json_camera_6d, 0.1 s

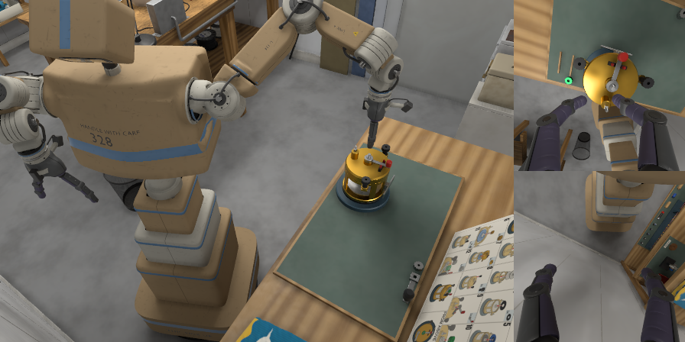R -485 64 965, 8 67 74, 98 6 -17, 126, tips 0 -74 146, 0 74 147. L 332 -98 1095, 9 68 73, -27 72 -63, 38, tips 0 28 146, 0 -27 146. Base. Camera 999, -8 -67 -74
{"right": {"position": [-0.485, 0.064, 0.965], "rotation": [0.158, -0.740, 0.654, 0.984, 0.063, -0.167], "gripper": 0.126, "thumb": [0.000, -0.074, 0.146], "index": [0.000, 0.074, 0.147]}, "left": {"position": [0.332, -0.098, 1.095], "rotation": [0.958, 0.146, -0.247, -0.273, 0.723, -0.634], "gripper": 0.038, "thumb": [0.000, 0.028, 0.146], "index": [0.000, -0.027, 0.146]}, "base": [0.000, 0.000, 0.000]}

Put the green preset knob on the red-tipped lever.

{"right": {"position": [-0.485, 0.064, 0.965], "rotation": [0.158, -0.740, 0.654, 0.984, 0.064, -0.166], "gripper": 0.126, "thumb": [0.000, -0.074, 0.146], "index": [0.000, 0.074, 0.147]}, "left": {"position": [0.334, -0.113, 1.113], "rotation": [0.978, -0.199, 0.067, 0.192, 0.712, -0.675], "gripper": 0.040, "thumb": [0.000, 0.028, 0.146], "index": [0.000, -0.028, 0.146]}, "base": [0.000, 0.000, 0.000]}
